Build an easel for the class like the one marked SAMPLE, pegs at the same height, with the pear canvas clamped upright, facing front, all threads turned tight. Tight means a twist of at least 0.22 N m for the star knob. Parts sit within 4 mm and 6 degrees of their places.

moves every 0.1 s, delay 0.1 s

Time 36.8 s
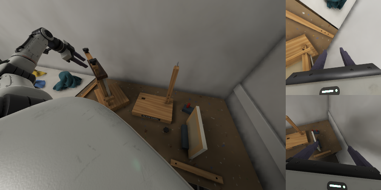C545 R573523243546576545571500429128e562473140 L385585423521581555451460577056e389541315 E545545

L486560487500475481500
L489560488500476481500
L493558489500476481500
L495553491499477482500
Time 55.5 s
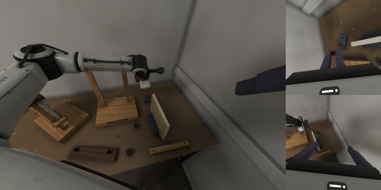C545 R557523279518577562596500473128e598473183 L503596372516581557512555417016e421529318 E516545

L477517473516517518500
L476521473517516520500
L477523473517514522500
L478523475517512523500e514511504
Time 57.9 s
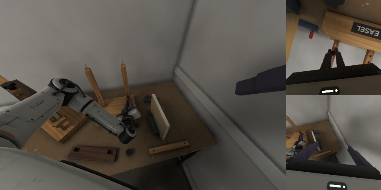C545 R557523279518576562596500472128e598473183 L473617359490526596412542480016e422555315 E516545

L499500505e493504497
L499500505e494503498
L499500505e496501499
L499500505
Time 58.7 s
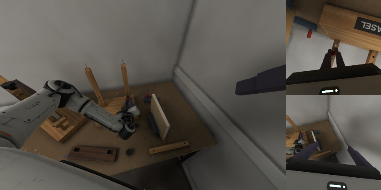C545 R557523279518576562596500472128e598473183 L472617363490526596412542480016e419556313 E516545

L499500505
L499500505
L499500506
L499500505
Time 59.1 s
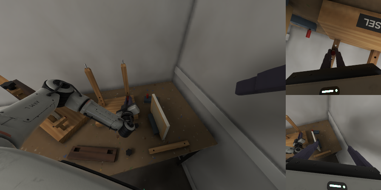C545 R557523279518576562596500472128e598473183 L472617366490526596412542480016e418555313 E516545

L499500503
hold
hold
L500500500500500500519
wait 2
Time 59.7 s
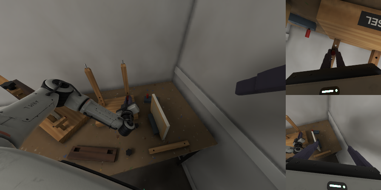C545 R557523279518576562596500472128e598473183 L471617367490526596412542480016e418555313 E516545

hold
hold
hold
L500499498
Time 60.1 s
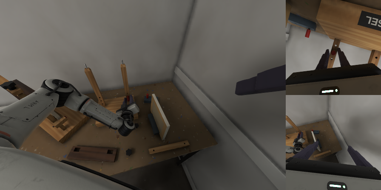C545 R557523279518576562596500472128e598473183 L471616367490526596412542480035e418555313 E516545

L501496487
L503494476
L504494473498500498500
L504494477495499495508
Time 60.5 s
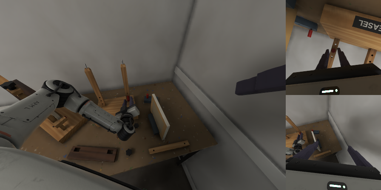C545 R557523279518576562596500472128e598473183 L472615360491527596412543480035e418556313 E516545

L506494484491497490500
L509493489486496486500
L513490493482493482500e489486501
L517488497480490480500e492485502
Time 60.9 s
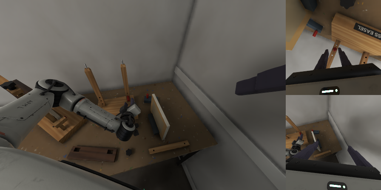C545 R557523279518576562596500472128e598473183 L475612353492544589421552467043e415554313 E516545

L520488501479488480500e497488502
L519488505480486481500e502491503
L519489509482483481500
L519490511483481482500
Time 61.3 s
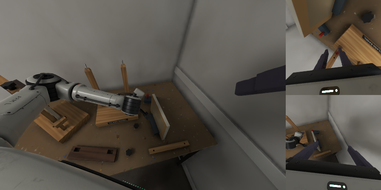C545 R557523279518576562596500472128e598473183 L484606354494571571448558437043e413549314 E516545

L519491514484479483500
L518493517485477483500
L518494519487476484500
L517495520489476484500
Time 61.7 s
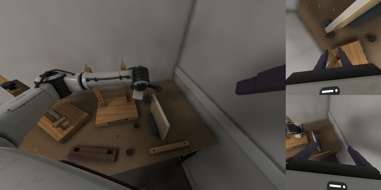C545 R557523279518576562596500472128e598473183 L492602361494587549488548413043e420548316 E516545

L516496520491475485500
L515497521492474485500
L514499522493474485500
L513501522494473485500
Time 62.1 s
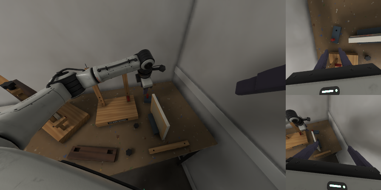C545 R557523279518576562596500472128e598473183 L499601370499594534533533411043e430549317 E516545

L512503520495473485500e513500500
L511504518495474485500
L508506515495475485500
L506511511495478487500
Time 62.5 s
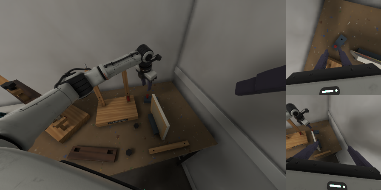C545 R557524279518576562596500472128e598473183 L504602378508596527571513431043e437550318 E516545

L504515506497484490500
L502519502498490494500
L500525500499495497500
L500528499
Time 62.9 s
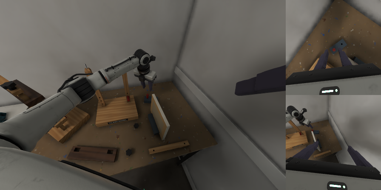C545 R557524279518576562596500472128e598473183 L505610381515596524585500448043e438554316 E516545

L500519499
L500506499
hold
hold
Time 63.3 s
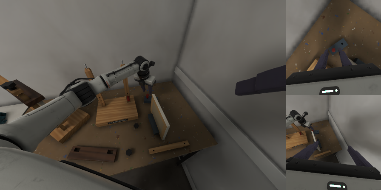C545 R557523279518576562596500472128e598473183 L505616380516596525585499448043e438558315 E516545

L500509501
L501519503
L502523503
L502522503
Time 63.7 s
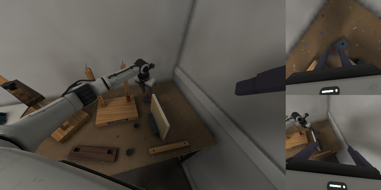C545 R557524279518576562596500472128e598473183 L506622381515596524585499448043e439560315 E516545

L502522502
L502521502
L501513502501500500500
hold
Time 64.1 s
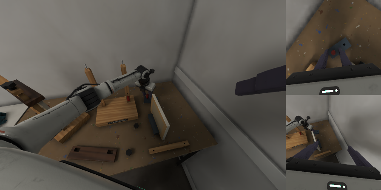C545 R557523279518576562596500472128e598473183 L506631382515596524585500448043e442563313 E516545

hold
L499500500500500501460
L500500500500500501460
L500500500500501500460
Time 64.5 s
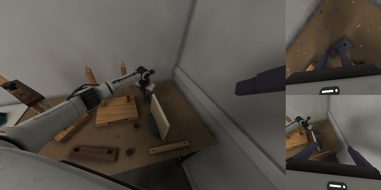C545 R557523279518576562596500472128e598473183 L506631382515596525585501448043e442563313 E516545

L500500500500500500460
L500500500500500500480
hold
hold
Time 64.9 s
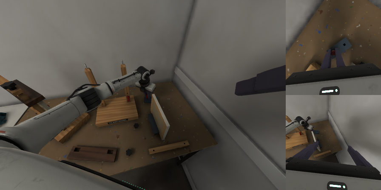C545 R557524279518576562596500472128e598473183 L506631382515596525585501447016e442563313 E516545

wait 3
L500489500
L500478500
L500472500501501500500
L500471500502503501500e491488504
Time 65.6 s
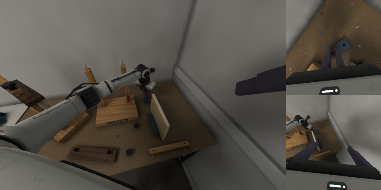C545 R557524279518576562596500472128e598473183 L506626382515596525585501447016e441562314 E516545

L500465499507508503500e486487505
L501457496512514505500e480487504
L500455491516517507500e476488503
L498457486517519509500
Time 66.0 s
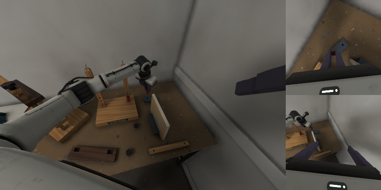C545 R557523279518577562596500472128e598473183 L507611381515593534578510438016e435556316 E516545

L495464482518519511500
L492471480518519512500
L490480478517518513500
L488486478515516514500
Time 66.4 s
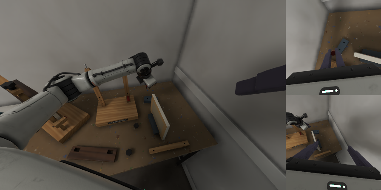C545 R557523279518577562596500473128e598473183 L504594374514583554554540426016e424552316 E516545

L488493481512513512500
L490497486509510510500
L494500492505505506500
hold
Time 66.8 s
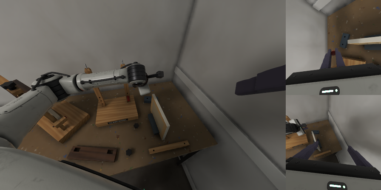C545 R557523279518577562596500473128e598473183 L499590366512573567529562427016e417550315 E516545

hold
hold
hold
Le502513497
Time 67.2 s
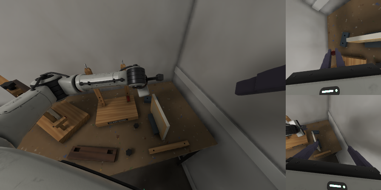C545 R557523279518576562596500472128e598473183 L499590365511572568528563428016e417550314 E516545

L501500500e505527493
Le507534490
L500500501501500500500e509534488
Le514544484
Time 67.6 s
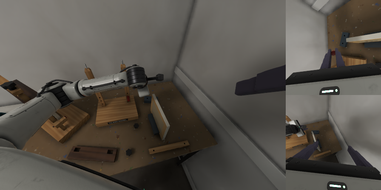C545 R557523279518576562596500472128e598473183 L499590365512572568528564428016e418557313 E516545

L499501500e515539483
Le516532484
Le519530483
Le520529482
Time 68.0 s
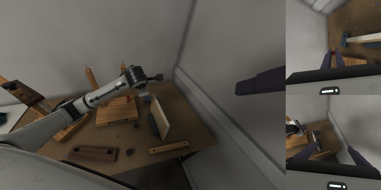C545 R557524279518576562596500472128e598473183 L499590365512572568527563428016e425574306 E516545

L499500500e515519487
hold
hold
hold
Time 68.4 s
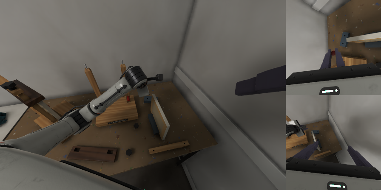C545 R557523279518576562596500472128e598473183 L499590365512572568527564428016e430582300 E516545

L494507489501501501500
L486515476502503504500
L479522465505507510500
L475527460508511517500
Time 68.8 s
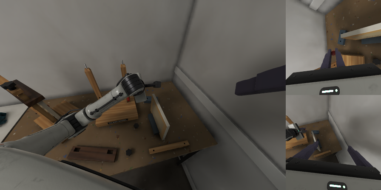C545 R557523279518577562596500472128e598473183 L495594358511571570522567429016e426585298 E516545

L471529460510514522500
L467528465510515525500
L465526472510515526500
L464522479510514527500
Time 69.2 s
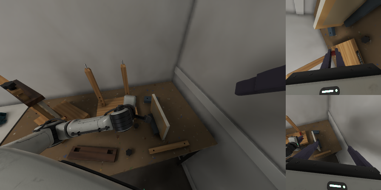C545 R557523279518577562596500473128e598473183 L482607342504562579483578440016e409586289 E516545

L463518486509512528500
L461515492508511529500
L459513496507510529500
L457510499506509530500
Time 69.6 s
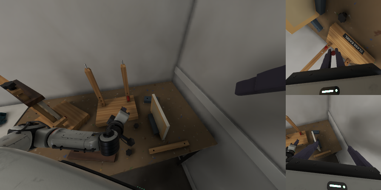C545 R557524279518577562596500473128e598473183 L465614336496550586441569457016e394581284 E516545

L456507502505508530500
L454505504505507531500
L454503505504506531500
L455501506503505530500
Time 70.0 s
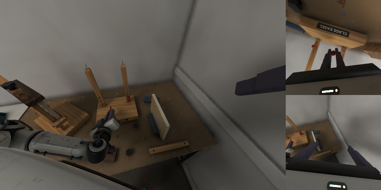C545 R557524279518576562596500473128e598473183 L445617337486539591411536471016e383572281 E516545

L463500508501504526500
L473499511501503521500
L484499517501501513500
L491500519500500506500
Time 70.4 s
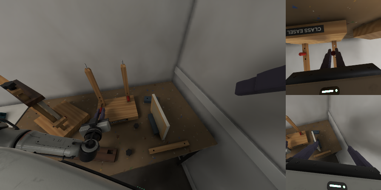C545 R557523279518576562596500472128e598473183 L431617341479530593403503477016e377565278 E516545

L496500513
hold
hold
hold
hold
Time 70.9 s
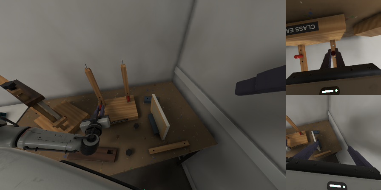C545 R557523279518576562596500472128e598473183 L429617346478530593403500477016e377563279 E516545

Le501498503
L499500502
L499500505501500500500
L499501505
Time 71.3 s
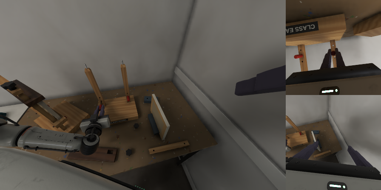C545 R557524279518576562596500472128e598473183 L429617346478530593403500477016e377563280 E516545

L499500505
L499500505
L498500505
L498500505
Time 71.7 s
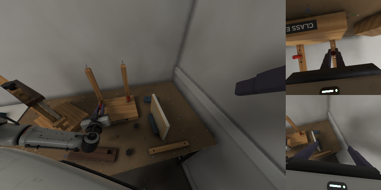C545 R557524279518576562596500472128e598473183 L429617349478529593403500477016e377562280 E516545

L499500506
L499500506
L499500505
L499500505
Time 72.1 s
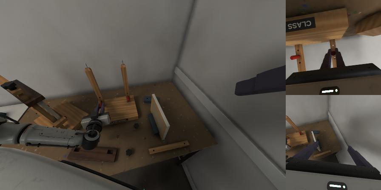C545 R557524279518576562596500472128e598473183 L428617351478529593403500477016e377562280 E516545

L499500505
L499500505
L499500505
L498500505
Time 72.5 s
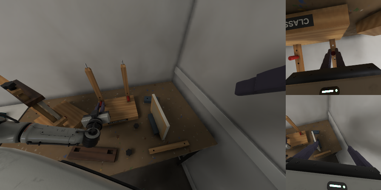C545 R557524279518576562596500472128e598473183 L428617353478529593403500477016e377561281 E516545

L498500505
L499500505
L499500505
hold
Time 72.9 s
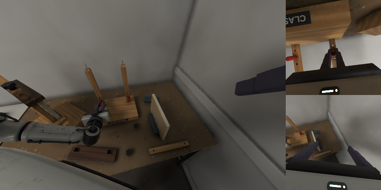C545 R557524279518576562596500472128e598473183 L427617355478529593403500477016e377561281 E516545

hold
hold
L500500500500500500519
hold
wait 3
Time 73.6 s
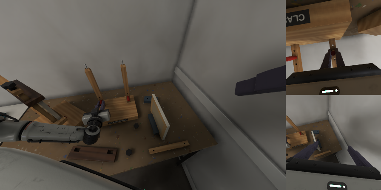C545 R557524279518576562596500472128e598473183 L427617356478529593403500477016e377561281 E516545

hold
L501499498
L503496488
L506494477
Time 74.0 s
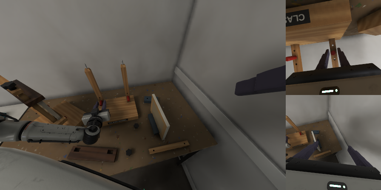C545 R557524279518576562596500472128e598473183 L427617356478529593403500477035e377561281 E516545

L507493472500502501500
L506493472499505503481
L502497472498510508500
L498501470498516513500
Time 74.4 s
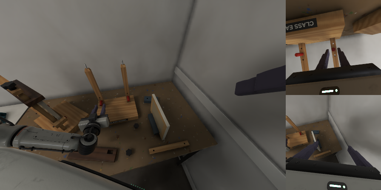C545 R557524279518577562596500472128e598473183 L430614344481530594402498481035e375560278 E516545

L494505468498520516500
L491507467498521518500
L489508468498521520500
L487508470498520521500
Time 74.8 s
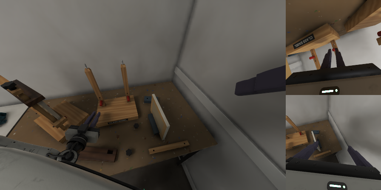C545 R557524279518576562596500472128e598473183 L427616331500531595403475508016e368550270 E516545

L485507473498519521500
L484507476498517520500
L486505481497514517500
L489504487497510513500
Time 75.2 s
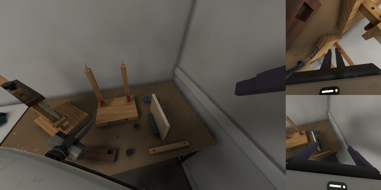C545 R557524279518576562596500472128e598473183 L421619318517536592422448535016e363536264 E516545

L494502494499505507500
hold
hold
hold
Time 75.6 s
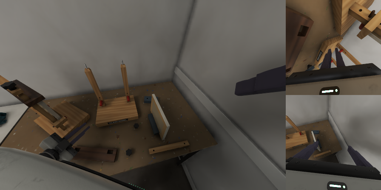C545 R557524279518576562596500472128e598473183 L418620315521541589433440543016e362530261 E516545

hold
L500500500 B500500502
B500500512
B500500528
L499500499 B500500545
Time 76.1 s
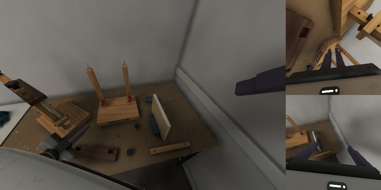C545 R557524279518576562596500472128e598473182 L418620315520540589433440543016e363530263 E516545

R499500501 B500500557
B500500561
L499500500 B500500557
B500500546
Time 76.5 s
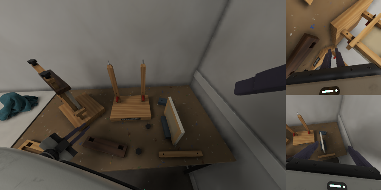C545 R557524279518577562596500472128e597473181 L418620315520540589433440543016e363530264 E516545

L500500500 B500500529
L501500501 B500500511
R501500499 L502500501
hold
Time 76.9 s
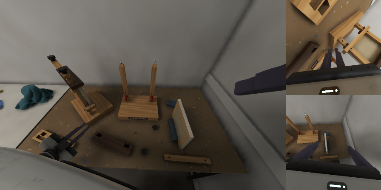C545 R557524279518577562596500472128e598473184 L418620315521540589433440543016e362530261 E516545

hold
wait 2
E510500
E535500
E567500
